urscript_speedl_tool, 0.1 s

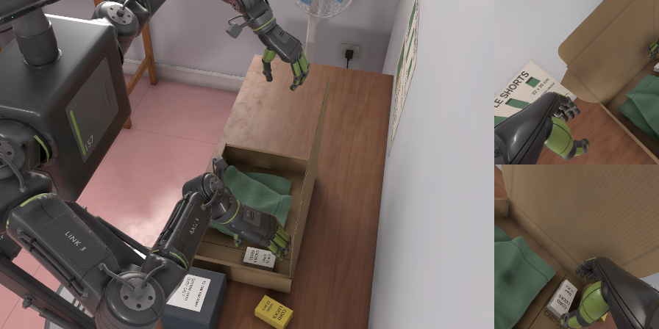R 31 964 651, 5 100 1, 99 -5 -9, 81, tips 15 -1 124, 21 95 125, 4 94 125, -13 95 122, -28 95 107. L 86 788 1010, 0 100 1, -91 -1 42, 49, tips 15 -15 124, 21 -79 125, 4 -79 125, -13 -79 121, -28 -81 109. Base. Camera 1041, 0 73 68, 100 0 0

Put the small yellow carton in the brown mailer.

speedl(in_tool([-0.075, -0.015, -0.120, -0.01, -0.05, 0.17]), a=5) # right
rq_move(37) # right
set_thumb([0.000, 0.000, 0.000]) # right
set_index([0.000, 0.000, 0.000]) # right
set_middle([0.000, 0.011, 0.000]) # right
set_ring([0.000, 0.011, 0.000]) # right
set_little([0.000, 0.000, 0.000]) # right
speedl(in_tool([0.000, 0.000, 0.000, 0.00, 0.00, 0.00]), a=5) # left
rq_move(125) # left
set_thumb([0.000, 0.000, 0.000]) # left
set_index([0.000, 0.000, 0.000]) # left
set_middle([0.000, 0.000, 0.000]) # left
set_ring([0.000, 0.000, 0.000]) # left
set_little([0.000, 0.000, 0.000]) # left
set_base([0.000, 0.000, 0.00])
